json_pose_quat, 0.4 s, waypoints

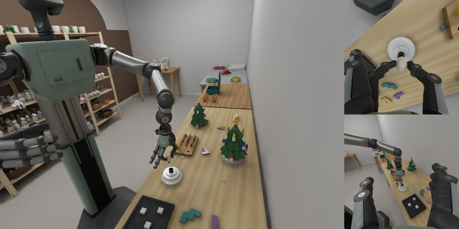R 534 -281 492, 22 97 -11, 97 -23 -3, 126, tips 0 -75 145, 23 74 147, 0 74 147, -23 74 147. L 585 134 134, 0 -1 -100, 41 91 -1, 19, tips 0 19 145, 23 -90 140, 0 -18 146, -23 -90 140. Base. Camera 1010 -387 688, -53 73 -42, 83 55 -9
{"right": {"position": [0.534, -0.281, 0.492], "rotation": [0.423, -0.590, -0.456, -0.514], "gripper": 0.126, "thumb": [0.000, -0.075, 0.145], "index": [0.023, 0.074, 0.147], "middle": [0.000, 0.074, 0.147], "ring": [-0.023, 0.074, 0.147]}, "left": {"position": [0.585, 0.134, 0.134], "rotation": [0.001, 0.209, 0.978, -0.004], "gripper": 0.019, "thumb": [0.000, 0.019, 0.145], "index": [0.023, -0.090, 0.140], "middle": [0.000, -0.018, 0.146], "ring": [-0.023, -0.090, 0.140]}, "base": [0.000, 0.000, 0.000]}

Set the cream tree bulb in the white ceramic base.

{"right": {"position": [0.534, -0.282, 0.492], "rotation": [0.423, -0.591, -0.456, -0.514]}, "left": {"position": [0.584, 0.131, 0.131], "rotation": [0.001, 0.211, 0.978, -0.005], "gripper": 0.005, "thumb": [0.000, 0.009, 0.142], "middle": [0.000, -0.003, 0.140]}}
